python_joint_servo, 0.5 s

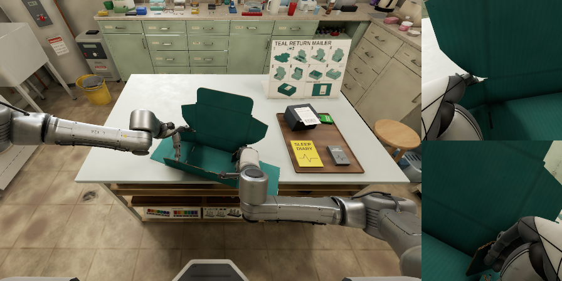R joints 30 39 -77 122 -19 -91 109, 524 -112 844, 35 11 -93, 90 -32 30, 29, tips 15 29 134, 24 74 135, 6 73 135, -11 73 132. L joints 66 55 -97 110 47 -28 91, 587 95 848, -31 -44 -84, -95 22 24, 104, tips 6 40 114, 25 -141 112, 7 -143 113, -11 -143 109. Torso joints 758. Base. Head 0 50. Camera 129 0 1453, 64 0 -77, 0 -100 0
right.servo_j([0.524, 0.688, -1.347, 2.136, -0.333, -1.592, 1.896])
right.gripper.move(0.029)
right.move_thumb(0.015, 0.029, 0.134)
right.move_index(0.024, 0.074, 0.135)
right.move_middle(0.006, 0.073, 0.135)
right.move_ring(-0.011, 0.073, 0.132)
left.servo_j([1.153, 0.966, -1.697, 1.913, 0.817, -0.484, 1.590])
left.gripper.move(0.104)
left.move_thumb(0.006, 0.040, 0.114)
left.move_index(0.025, -0.141, 0.112)
left.move_middle(0.007, -0.143, 0.113)
left.move_ring(-0.011, -0.143, 0.109)
torso.move(0.758)
base.move(0.000, 0.000, 0.000)
head.move(0.000, 0.874)

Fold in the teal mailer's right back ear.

right.servo_j([0.595, 0.578, -1.421, 1.887, -0.542, -1.594, 1.935])
right.gripper.move(0.017)
right.move_thumb(0.015, 0.036, 0.133)
right.move_index(0.024, 0.068, 0.135)
right.move_middle(0.006, 0.067, 0.135)
right.move_ring(-0.011, 0.069, 0.132)
left.servo_j([1.096, 0.963, -1.662, 1.901, 0.725, -0.476, 1.614])
left.gripper.move(0.103)
left.move_thumb(0.007, 0.029, 0.123)
left.move_index(0.026, -0.141, 0.112)
left.move_middle(0.007, -0.142, 0.112)
left.move_ring(-0.011, -0.144, 0.108)
